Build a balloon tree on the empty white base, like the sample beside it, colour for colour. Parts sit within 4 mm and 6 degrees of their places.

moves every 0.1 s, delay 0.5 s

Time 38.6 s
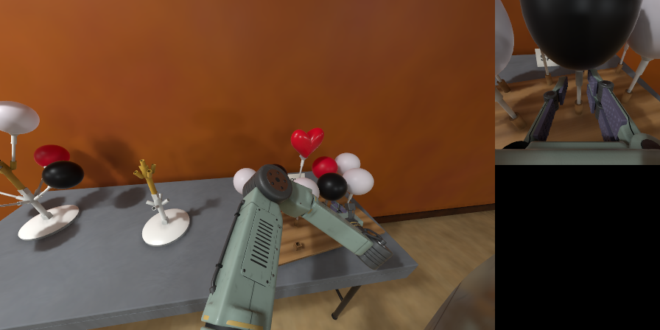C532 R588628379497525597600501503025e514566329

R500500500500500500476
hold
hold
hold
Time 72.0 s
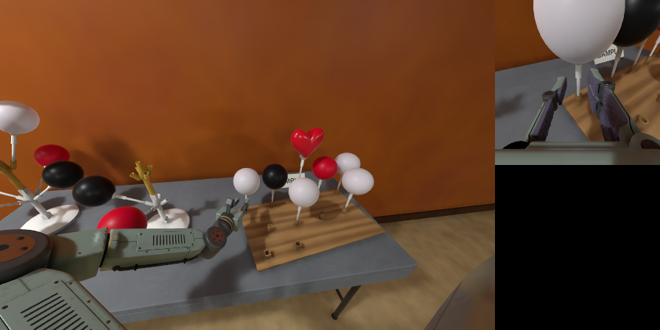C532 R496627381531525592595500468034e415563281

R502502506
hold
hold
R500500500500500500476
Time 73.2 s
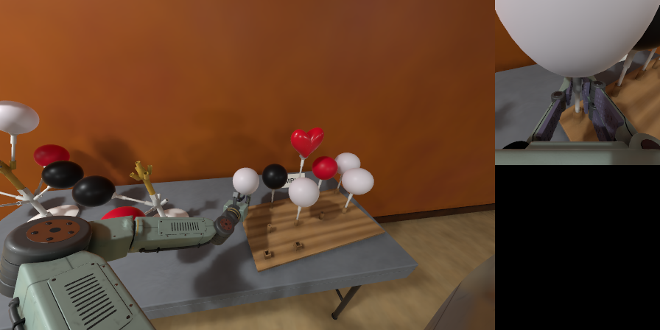C532 R500630392531525592595499468013e419567289

hold
R500491499
R500481499
R500474500
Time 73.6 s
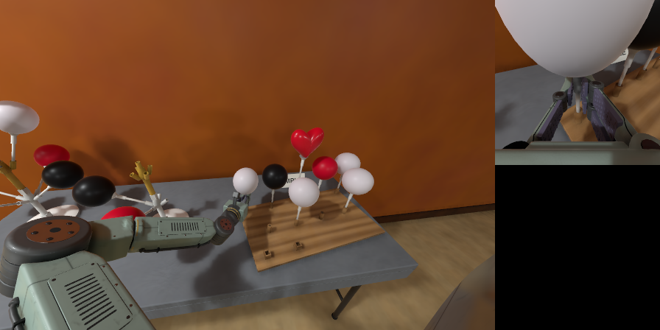C532 R500630392531525592595500468011e419568289

R500471500
R498469500500499500500
R494468500500498500500e498482486
R484466501500496498500e490495478
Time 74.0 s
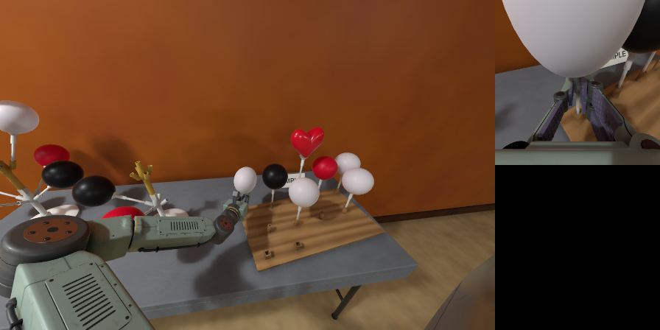C532 R500626392531525592595499468009e419564288

R472463502500493497500e485500471
R463461503500490497500e485501469
R460462504500489497500e488498471
R457462506500488496500e493496476
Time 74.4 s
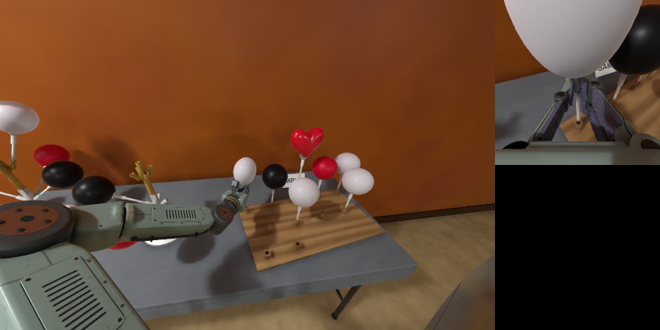C532 R498613392530525592595499469009e420554284

R456463508500487497500e493498479
R454464508500486498500e493504483
R453466508499486498500e493507486
R451467507498486498500e496503489
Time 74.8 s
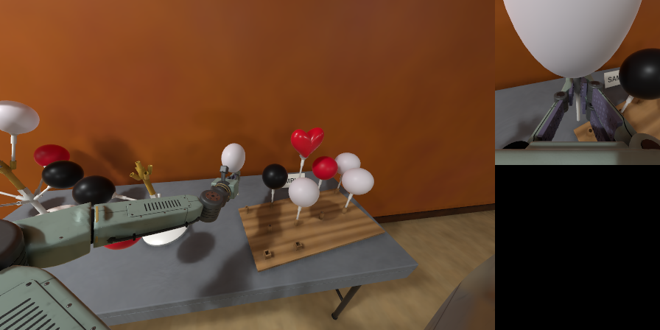C532 R484597393519525595598495482009e415553272

R452469505498486498500e498500491
R451469503498486498500e498500492
R449471501497487497500e498500492
R450473499495488497500e497503493
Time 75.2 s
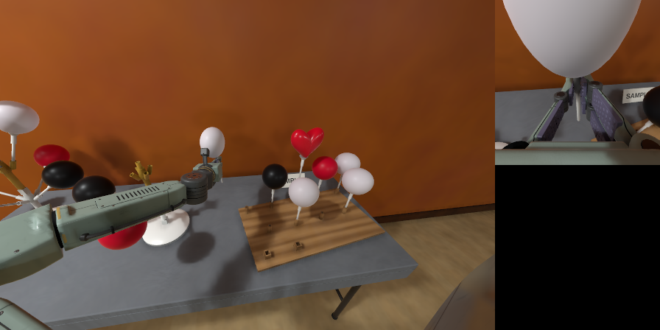C532 R465582396501525597600491501009e412553264

R449475496495489497500e499500493
R447477494494490496500e498503493
R447478491494490495500e499499493
R447481489493491495500
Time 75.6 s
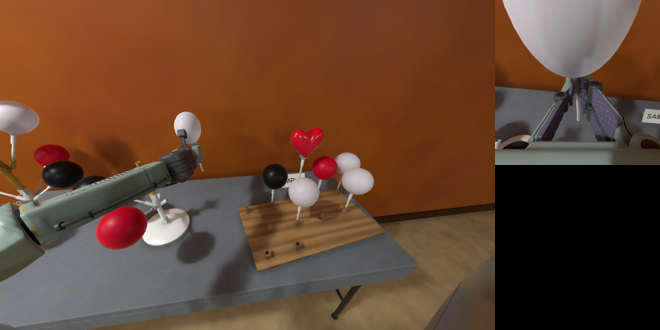C532 R444569397484530594597488521009e411553260

R448482487493491495500
R448483485493492494500e500498497
R449485483493493493500e498506501
R455490484493494494500
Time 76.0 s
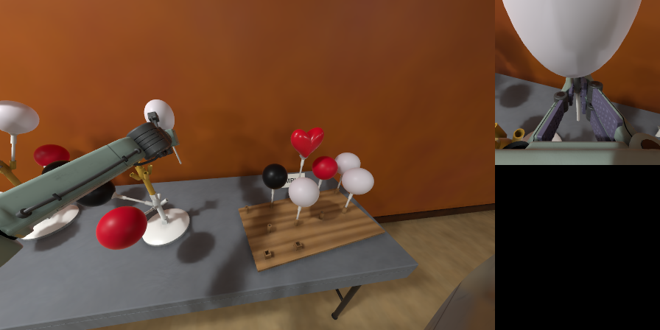C532 R422559394472539588592484536009e410553257

R461492485494495495500
R472496487495496496500
R482501490497498497500
R493508493498499499500
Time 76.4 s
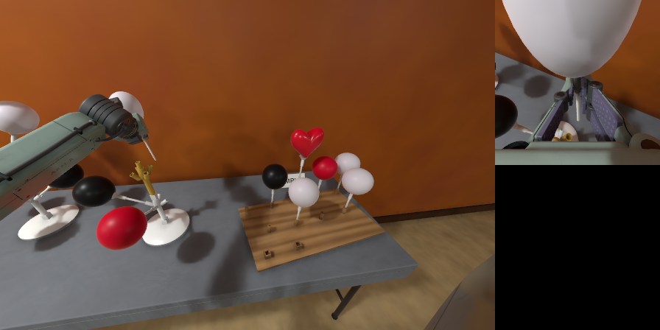C532 R400552388467551580586481548009e410552255

R501511496
R503508498
hold
hold
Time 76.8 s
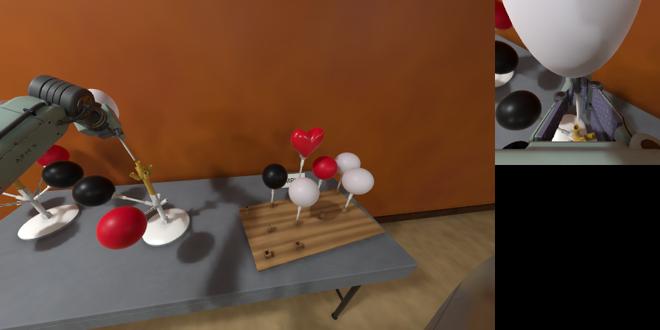C532 R388550382467558574582479554009e410552255

hold
R501501501
R503501502499500502500
R504502503499501504500
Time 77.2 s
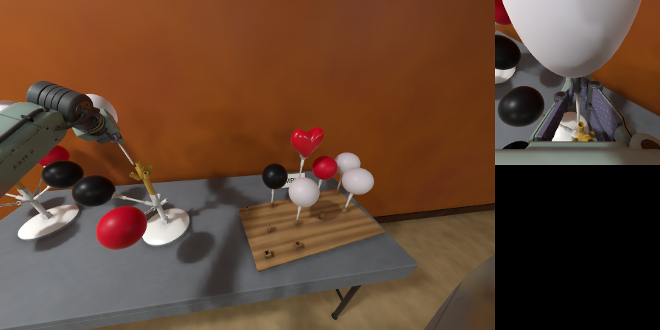C532 R388553381467559573581479554009e410554253

R505502504499502504500
R503503502
R502504500500500501500
R502505499e500498496
R502506499
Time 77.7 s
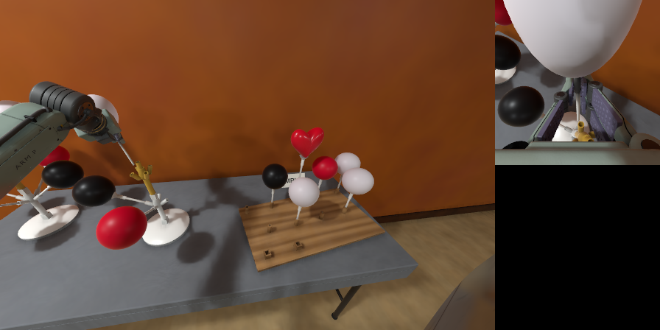C532 R389554382465559573582482554009e410553254

R502506499
R502506499
R502505499
R503505498
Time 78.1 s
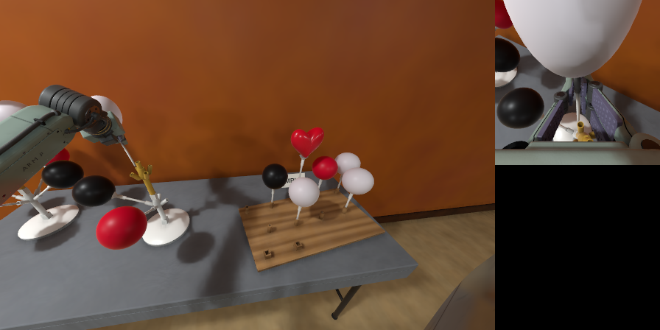C532 R390555382465558573583484553009e410553253

R502505498
R502505499
R502505499
R502506499
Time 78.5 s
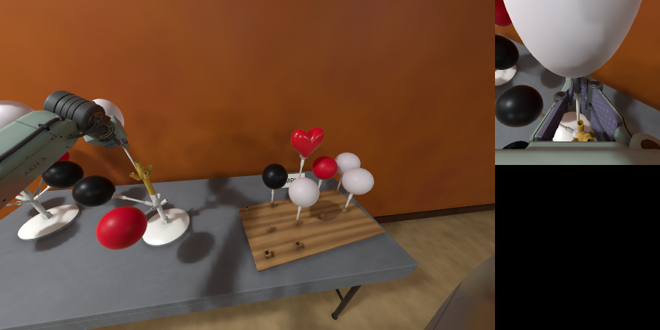C532 R391558382465558573583484553009e409554252

R502506499
R502505499
R502505498
R502505498
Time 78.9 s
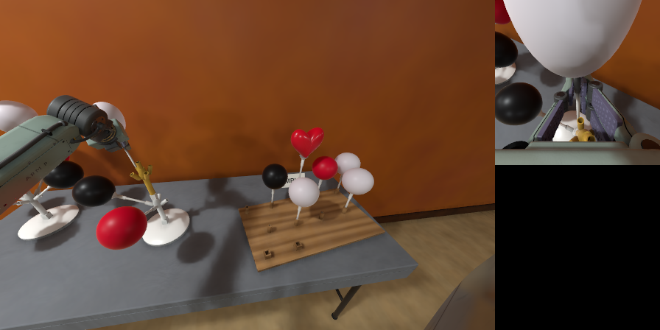C532 R392560381465558573583484553009e409555251

R501504499
R501502500
hold
hold
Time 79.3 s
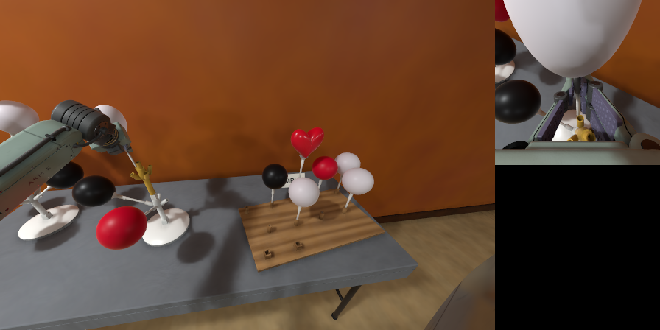C532 R393562380465558573583484553009e408556250

R500499500
R498495501
R496490503
R495487503
R495487503
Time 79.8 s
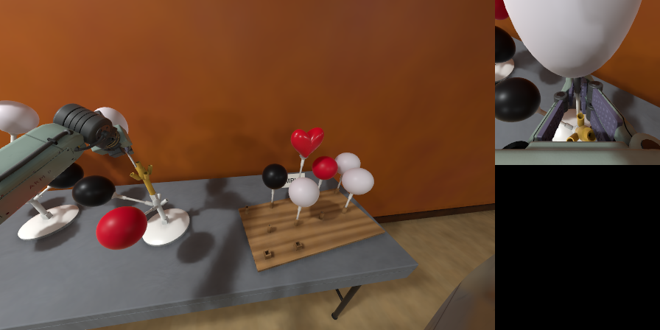C532 R393563380465558573583484553009e408556250

R495488503
R495488503e503492504
R495488503
R496489502
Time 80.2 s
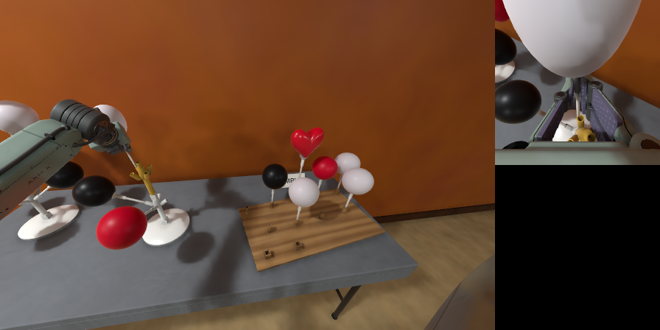C532 R392560381465558573583484553009e409555252

R498493501
hold
hold
R500500500
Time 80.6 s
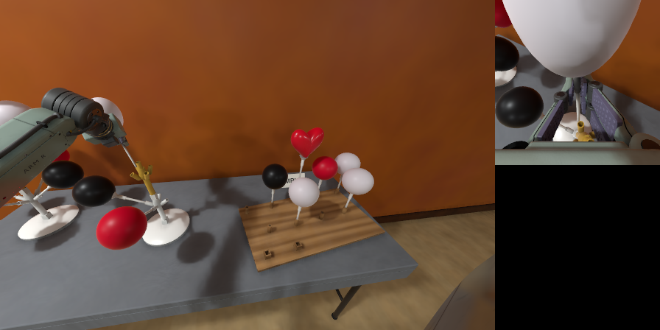C532 R390555382465558573583484553009e410553254

hold
R501501499500500501500
R503503499500501502500
R503504498
R502505498500500501500
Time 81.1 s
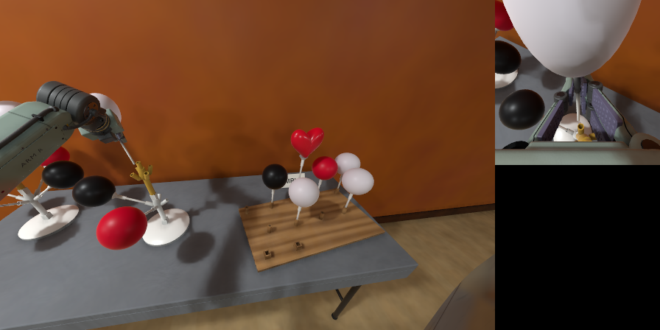C532 R389553383465558573583484553009e410552254

R502506499
R502506499
R502505499
R502505499
R502505499
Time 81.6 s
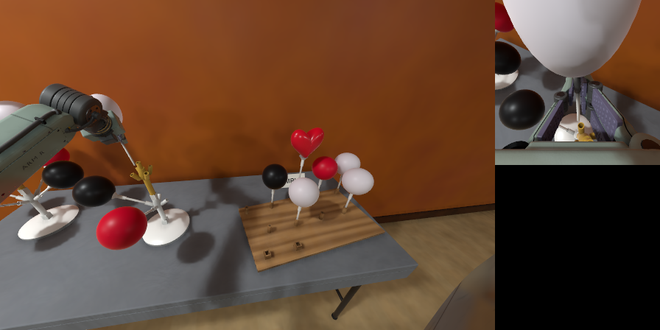C532 R390554382464558573584485553009e410553253

R502505499
R502505499
R502505499
R502505498
